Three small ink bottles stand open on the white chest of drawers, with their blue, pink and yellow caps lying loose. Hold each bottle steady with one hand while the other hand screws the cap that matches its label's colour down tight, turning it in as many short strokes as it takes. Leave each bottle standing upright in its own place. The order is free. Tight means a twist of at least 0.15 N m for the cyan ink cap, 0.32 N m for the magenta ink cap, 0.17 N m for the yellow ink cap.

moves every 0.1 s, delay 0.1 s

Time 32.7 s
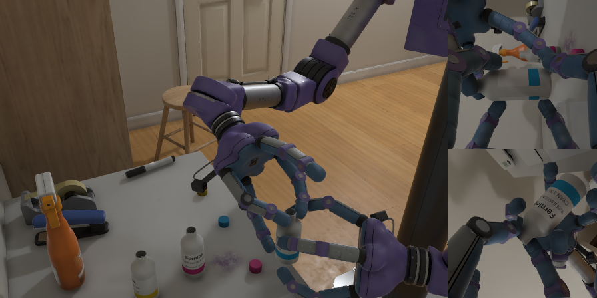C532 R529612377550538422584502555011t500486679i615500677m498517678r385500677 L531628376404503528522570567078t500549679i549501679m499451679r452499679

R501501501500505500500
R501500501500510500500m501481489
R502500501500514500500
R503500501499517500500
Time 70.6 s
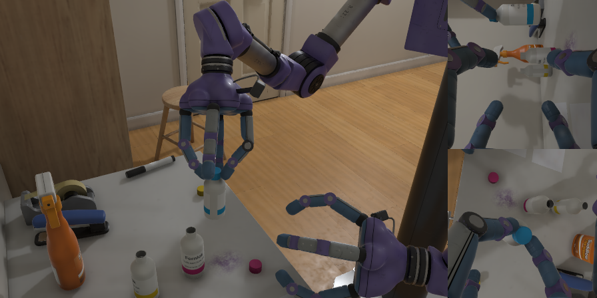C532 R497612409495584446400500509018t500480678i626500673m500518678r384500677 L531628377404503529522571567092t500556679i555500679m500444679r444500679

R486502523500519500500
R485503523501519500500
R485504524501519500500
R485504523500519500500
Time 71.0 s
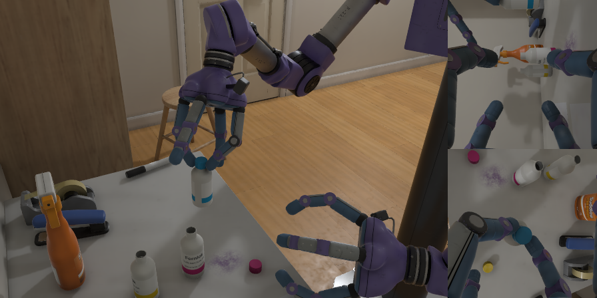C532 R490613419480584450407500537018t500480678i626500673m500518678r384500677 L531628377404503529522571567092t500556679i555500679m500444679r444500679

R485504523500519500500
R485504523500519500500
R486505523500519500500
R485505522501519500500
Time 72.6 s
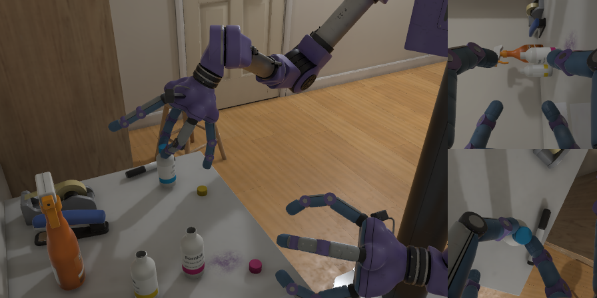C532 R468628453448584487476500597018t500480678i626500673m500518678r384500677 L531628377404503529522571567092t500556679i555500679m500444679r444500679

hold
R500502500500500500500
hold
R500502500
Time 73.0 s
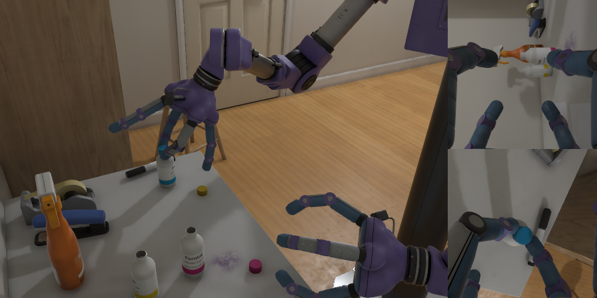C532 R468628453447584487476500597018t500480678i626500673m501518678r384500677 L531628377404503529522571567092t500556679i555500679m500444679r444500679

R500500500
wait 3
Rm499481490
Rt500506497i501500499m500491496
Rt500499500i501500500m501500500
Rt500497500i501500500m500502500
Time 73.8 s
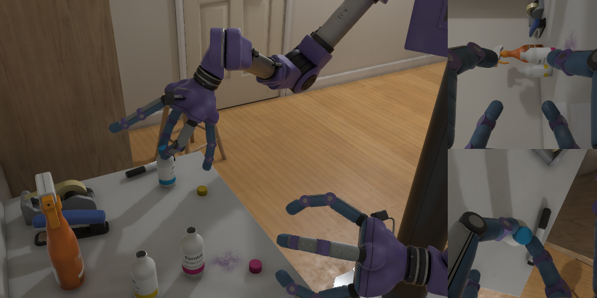C532 R468628453447584487476500597019t500480678i625500674m500519679r384500677 L531628377404503529522571567092t500556679i555500679m500444679r444500679

Rt500496500m500504499
Rt500490500i507500495m499512499r490500495
Ri508500495r483500491
Rt500495500i514500489r483500490
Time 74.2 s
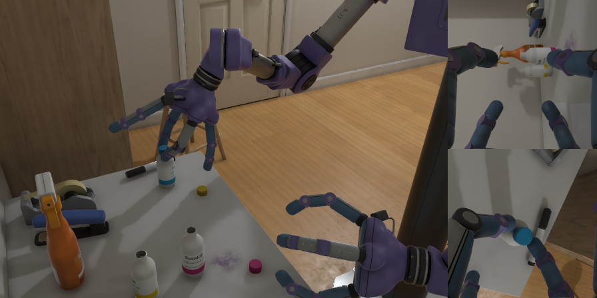C532 R468628453448584487476500597034t500472678i627500672m500526678r379500675 L531628377404503529522571567092t500556679i555500679m500444679r444500679

Ri511500492m500503501r485500489
R501496500i510500492r487500490
R503491500i508500493r489500491
R507484497500499500500
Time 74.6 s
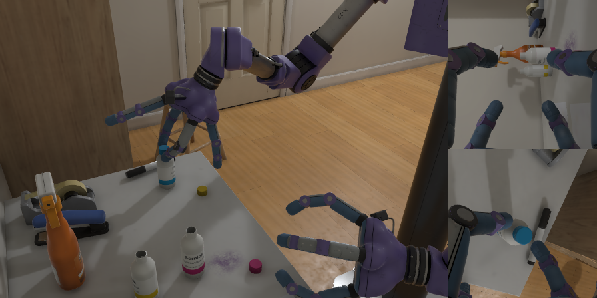C532 R468628453448584487476500597043t500469678i641500662m500531679r362500663 L531628377404503529522571567092t500556679i555500679m500444679r444500679

R510480492500497500500i505500496r496500497
R513479482500494501500
R515483471500491501500
R517488459500487501500
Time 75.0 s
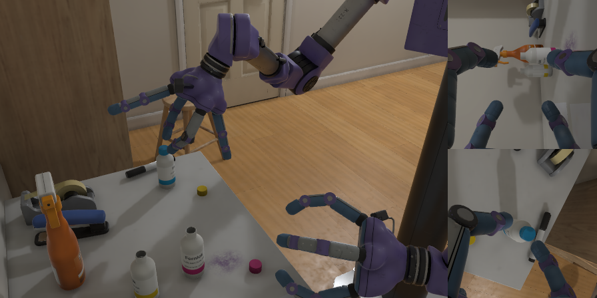C532 R472620449448584484472500596042t500469678i645500659m500531679r353500657 L531628377404503529522571567092t500556679i555500679m500444679r444500679

R519493451499485501500
R520496447499484501500
R520496446499483501500
R520496446499482501500
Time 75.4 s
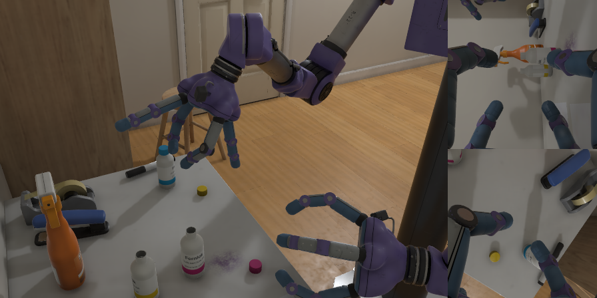C532 R481616426452583472449500586042t500469678i646500657m500531679r354500657 L531628377404503529522571567092t500556679i555500679m500444679r444500679

R520496446499483501500
R519497448499484501500
R517497452499485501500
R514497461499487501500
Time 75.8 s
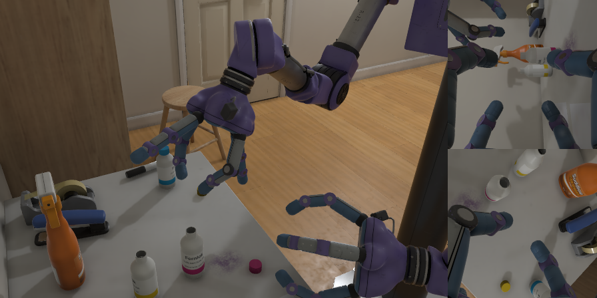C532 R489615403460582460430500571042t500469678i646500657m500531679r354500657 L531628377404503529522571567092t500556679i555500679m500444679r444500679

R511497470499490500500
R507499482499494500500
hold
hold
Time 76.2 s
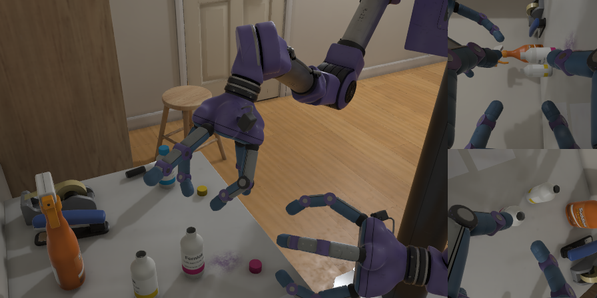C532 R494614391464582455421500562042t500469678i646500657m500531679r354500657 L531628377404503529522571567092t500556679i555500679m500444679r444500679

hold
hold
R498505498
R496511495
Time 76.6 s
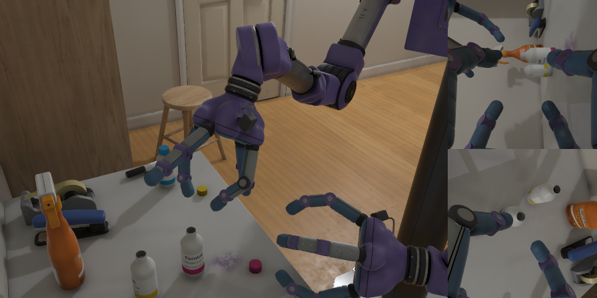C532 R493614391464582455421500562042t500469678i646500657m500531679r354500657 L531628377404503529522571567092t500556679i555500679m500444679r444500679

R494517492
R493520491
R493521491
R494520492499500500500
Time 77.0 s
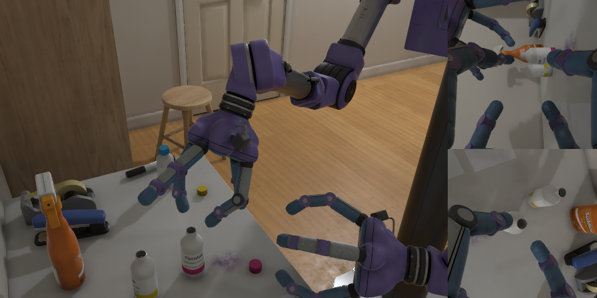C532 R491621388465582455421500562042t500469678i646500657m500531679r354500657 L531628377404503529522571567092t500556679i555500679m500444679r444500679

R495516494
R496511496
R498507497
R499505498
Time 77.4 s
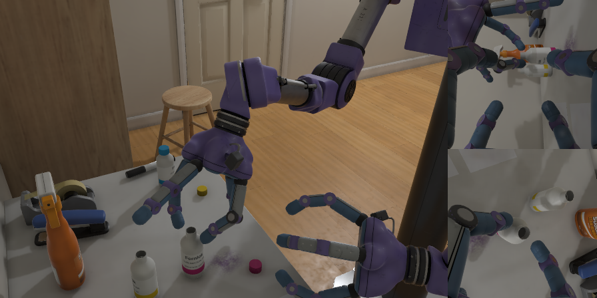C532 R489627386465582455421501562042t500469678i646500657m500531679r354500657 L531628377404503529522571567092t500556679i555500679m500444679r444500679

hold
hold
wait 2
Rt500504500m500495500
hold
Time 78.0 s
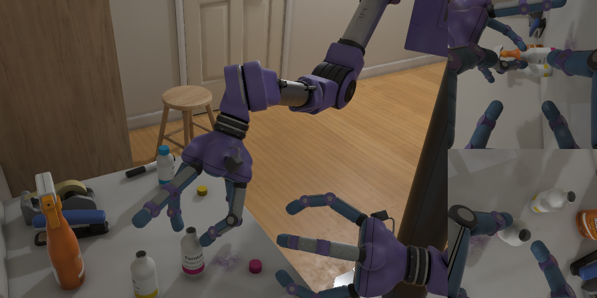C532 R488629385465582454421500562042t500469678i646500657m500531679r354500657 L531628377404503529522571567092t500556679i555500679m500444679r444500679

Rt500504501m500495500
Rt500504501m500494500
Rt500505500m500495500
Rt500506500m500494500
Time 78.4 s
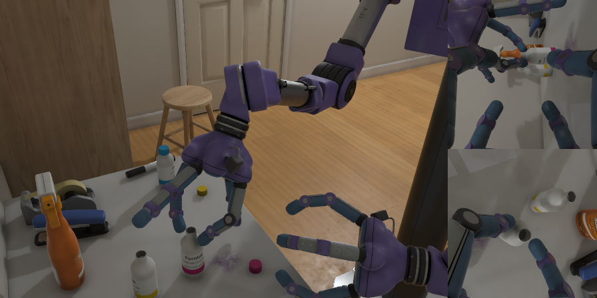C532 R488629385465582454421500562033t500474679i646500657m500526679r354500657 L531628377404503529522571567092t500556679i555500679m500444679r444500679

Rt500506500m500494500
Rt500505500m500494500
Rt500506499m500494499
Rm500496499
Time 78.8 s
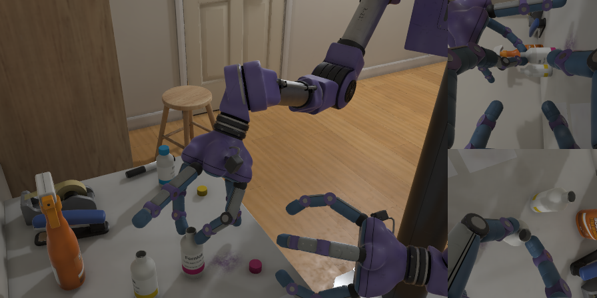C532 R489629385465582454421500562018t500481679i646500657m500519680r354500657 L531628377404503529522571567092t500556679i555500679m500444679r444500679

Rt500506497i498500502m500491495r501500501
Rt500510494i494500505m500483490r505500504
Rt500514491i493500506m500477486r509500508
Ri492500506m500479487
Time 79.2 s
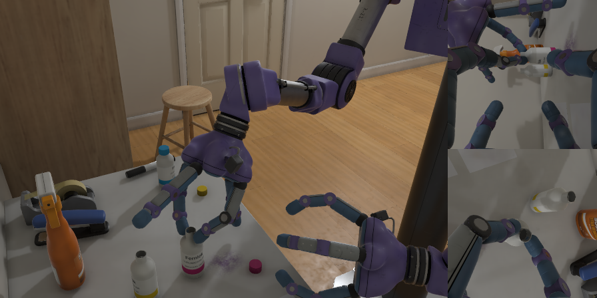C532 R488629385465582454421500562014t500484679i644500659m500517679r356500659 L531628377404503529522571567092t500556679i555500679m500444679r444500679

Ri492500506m500478487r508500506
Rt500513493i492500506r508500506
Ri492500505r508500506
R500499500i492500505r508500505
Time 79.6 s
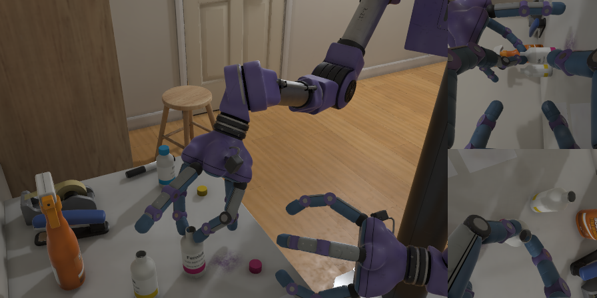C532 R488629385465582454421500562013t500484678i634500667m500517679r366500667 L531628377404503529522571567092t500556679i555500679m500444679r444500679

R501493500i492500505m499478487r504500502
R503486499500499500500i492500505
R509481499500496500500i492500504r504500502
R515478499500493500500r506500504
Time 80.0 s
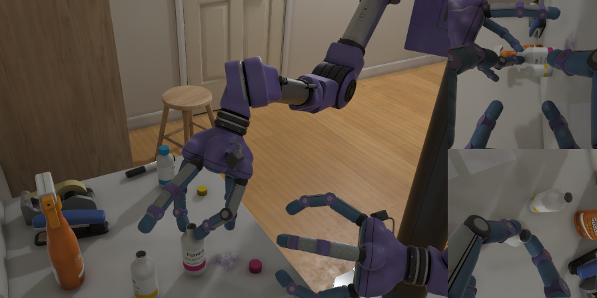C532 R489627385465582454421500562013t500484678i626500672m500517679r373500672 L531628377404503529522571567092t500556679i555500679m500444679r444500679

R523476498500490500500
R529476497501488500500i496500502r504500502
R536481496501486500500r500500499
R539487496500484500500
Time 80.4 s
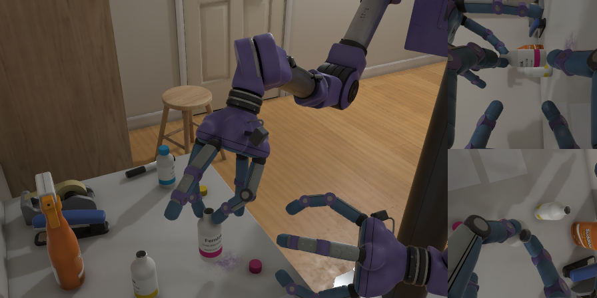C532 R497617384470581450415500552013t500484678i619500676m500517679r378500675 L531628377404503529522571567092t500556679i555500679m500444679r444500679

R539493495500486499500r502500501
R537496494501489499500r505500502
R535498493501492499500
R532499493500495500500
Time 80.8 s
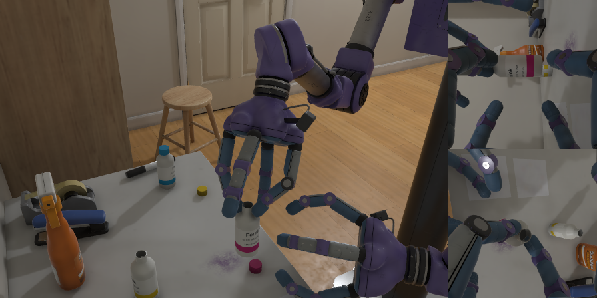C532 R513612382480581446406499534013t500484678i616500677m500517679r379500675 L531628377404503529522571567092t500556679i555500679m500444679r444500679

R526500493
R521500494
R516501495
R512500497
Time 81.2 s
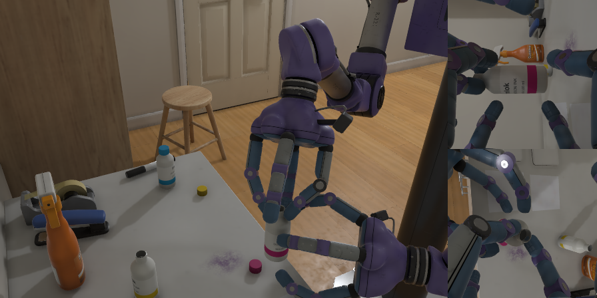C532 R525611379483581444404499528013t500484678i616500677m500517679r384500677 L531628377404503529522571567092t500556679i555500679m500444679r444500679

R506500498
hold
R500500499500500499500
hold
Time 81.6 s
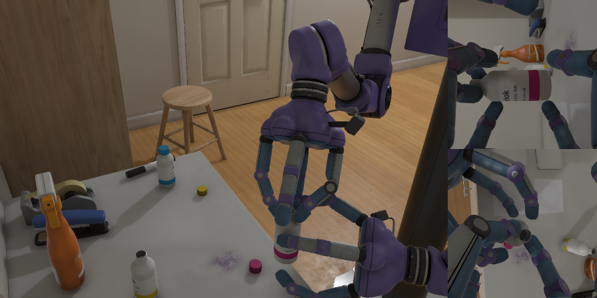C532 R530612378483581445404499528013t500484678i616500677m500517679r384500677 L531628377404503529522571567092t500556679i555500679m500444679r444500679

hold
L499500500t500495500i495500500m500506500r505500500
L498500501
Lt500495500i495500500m500506500r505500500
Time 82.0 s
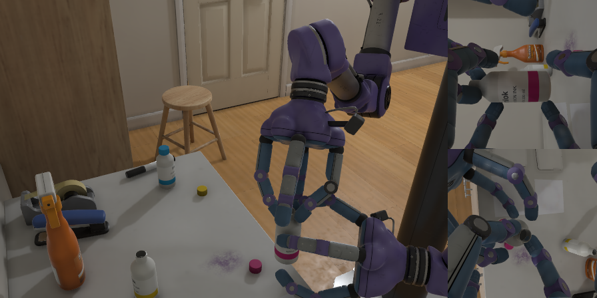C532 R530611378484582445404500528013t500484678i616500677m500517679r384500677 L531628377404503529522571567086t500553679i553500679m500447679r446500679

Lt500495500i495500500m500506500r505500500
Lt500495500i495500500m500506500r505500500
Lt500495500i495500500m500506500r505500500
Lt500495500i495500500m500506500r505500500
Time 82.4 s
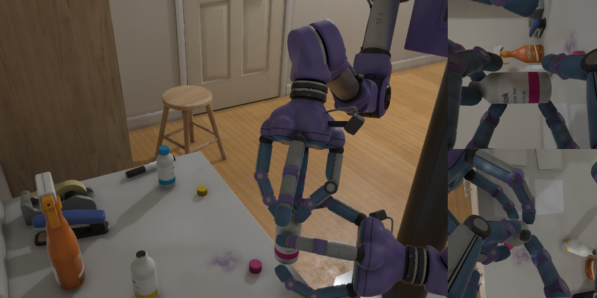C532 R530611378484582445404500528013t500484678i616500677m500517679r384500677 L531628377404503529522571567074t500548679i548500679m500453679r452500679

Lt500495500i495500500m500506500r505500500
Lt500495500i495500500m500506500r505500500
Lt500498500i495500500m500501499r505500500
Lt500501500i495500500r505500500
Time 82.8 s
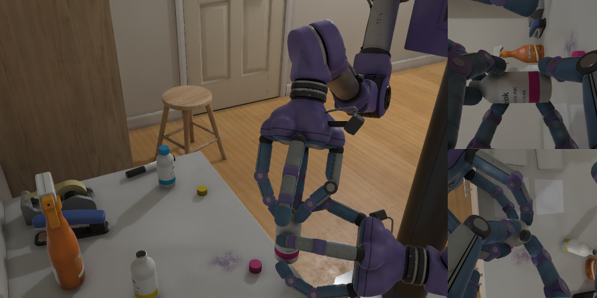C532 R530611378484582445404500528013t500484678i616500677m500517679r384500677 L531628377404503529522571567063t500542679i542500679m500459680r458500679

Lt500499500i499500500m500504499r501500500
Lt500495499i495500498m500509498r505501498
Lt500492497i491500496m501513496r508501496
hold
Li492499497
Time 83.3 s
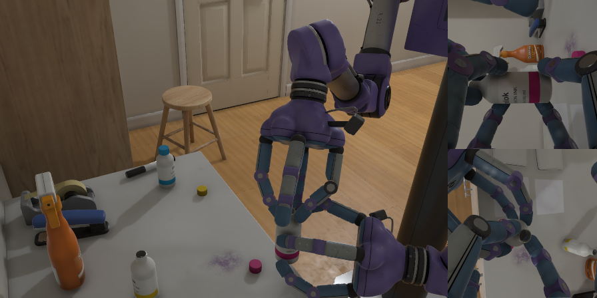C532 R530611378484582445404500528013t500484679i616500677m500516679r384500677 L531628377404503529522571567060t500540679i539500679m499460679r460499679

Lm502509497
hold
Rt500510494m501483490r501500500 Lt500493498i490498497m502512496r510502497
Rt500503498m500494497 Lt500486495i481497492m502522491r519503493
Rt500499500m500501500r499500500 Lt500479491i471497486m503532484r529503486
Rt500497500m500503500r499500500
Rt500496500m500505500 Lr527505487
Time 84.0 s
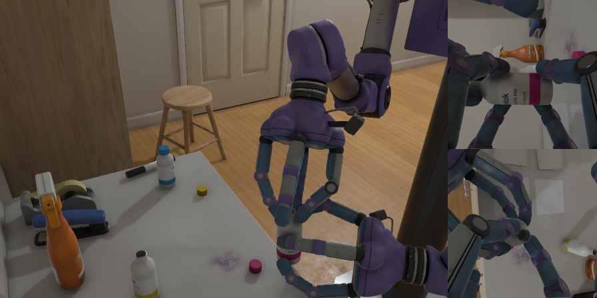C532 R530612378484582445404500528015t500482679i616500677m499517679r384500677 L531628377404503529522571567053t500537678i536502677m497464678r464498677

Rt500487499i515500492m501513499r486500492 Li476492488m507526487r524508488
Rt500489500i520500488m501511500r483500490 Li476491488m508526488
Rt500493500i521500487r483500490 Li476490488r524509489
Ri516500489r486500491
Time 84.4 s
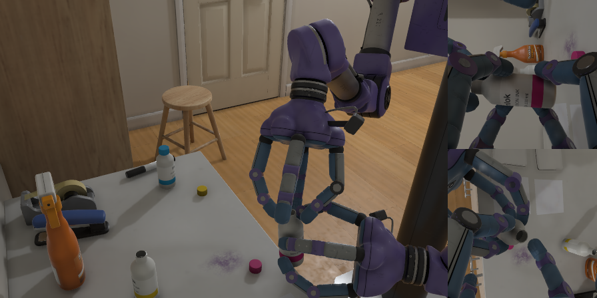C532 R530611378483582445404500528037t500471678i627500671m500527678r373500671 L531628377404503529522571567049t500535677i534504676m496466677r466496676

Ri511500491r489500492 Li475489487m509526487r524510488
R500500501i506500495r491500493
R499496502i504500497 Li476488487m510526487r524512487
R497491504r497500497
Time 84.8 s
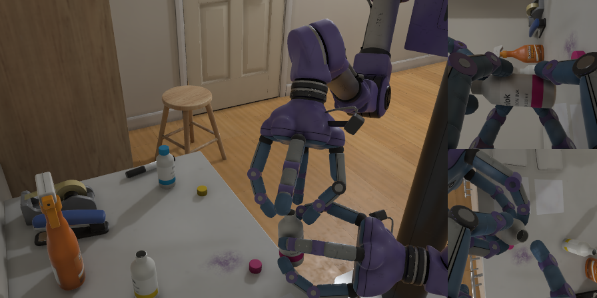C532 R530611378484582445404500528041t500470679i644500659m500530679r357500660 L531628377404503529522571567049t500535677i534504676m496466677r466496676

R495485507
R495481509i501500499r499500499 Lt500482491i475487487m512526487r524513488
R494479509
R494480508r497500497 Li475486487r524514488
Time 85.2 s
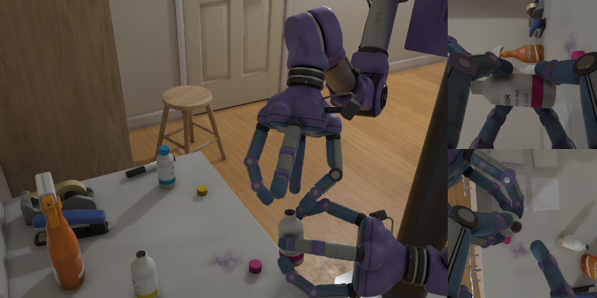C532 R528606381483581444404500529041t500470679i644500659m500530679r358500661 L531628377404503529522571567049t500536677i534504676m496466677r466497676

R494483507r497500497
R496488506r497500497 Li475485487m513526487r524515488
R498494503r495500496
Li475484486m514526487r524516487
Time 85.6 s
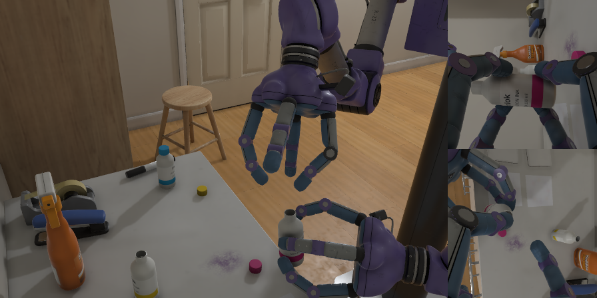C532 R526598384483581444404500528041t500470679i644500659m500530679r358500661 L531628377404503529522571567049t500536677i534503676m496466677r466497677

Rr497500497
hold
Rr501500500 Lt499482491i475483486m515526487r524517487
Rt500489504i497500502m500511503r505500504
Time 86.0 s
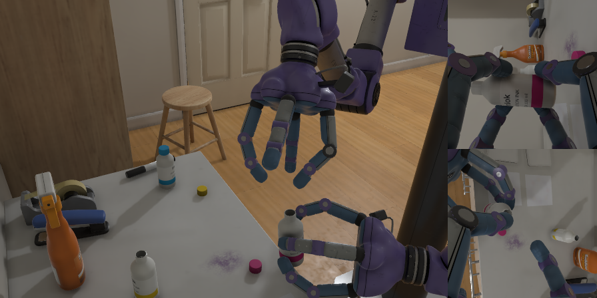C532 R526598384484582445404500528041t500470679i644500659m500530679r354500657 L531628377404503529522571567050t500536677i534503676m496466677r465497677

Rt500467507i486500510m500537507r516500512 Lt499482491i475482486m516526486r524518487
Rt500444506i480500514m500557505r527500518
Rt500438497i478500512m500560498r530500517
Rt500457494m500546493 Lt499482491i475481486m517526486r524518487
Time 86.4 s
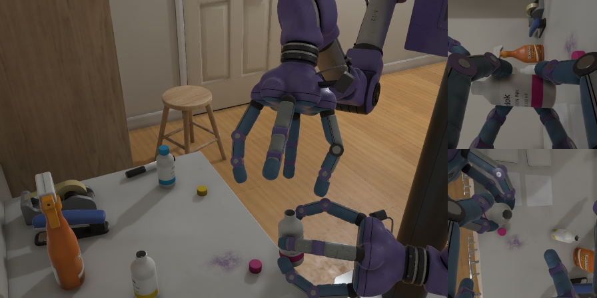C532 R526598384484582445404500528130t500424687i624500674m500574686r374500672 L531628377404503529522571567050t500536677i534503676m496466677r465498677

Rt500477493m500526493r511500504
Rt500489496i494500501
Lt499482491m519526486
Rt500498500
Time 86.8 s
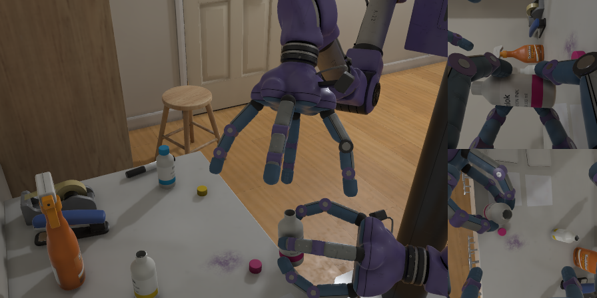C532 R526598384484582445404500528196t500390679i612500678m500609679r390500679 L531628377404503529522571567050t500536677i534503676m496466677r465498677

R501500501501499501500t500510501i492500500m500493500r508500500 L501500500
R502500505502495504500t500514500i488500500m500488500r513500500 L503501500502500503500
R503501511503490508500i489500500m500488500r512500500 L508501499504500505500
R504503517506484512500t500507500i489500500m500489500r512500500 L515501496
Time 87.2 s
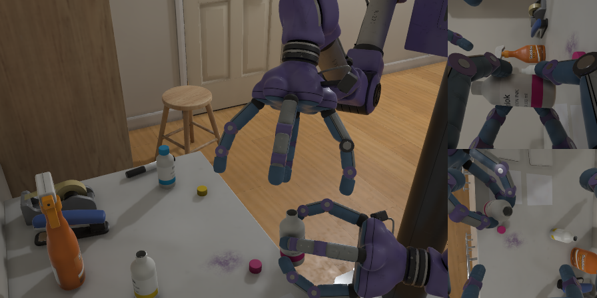C532 R526598386483582445403495523180t500400679i600500679m500600679r401500679 L532628377404500529521570569050t500536677i534503676m496466677r465498677

R506504521508479514500t500506500i489500500m500489500r512500500 L520500494501500501500
R506505523509475516500t500506500i489500500m500489500r512500500 L523500494
R504508522509473517500t500506500i489500500m500489500r512500500 L522500494
R503511517510472518500t500507500i489500500m500489500r512500500 L517500495
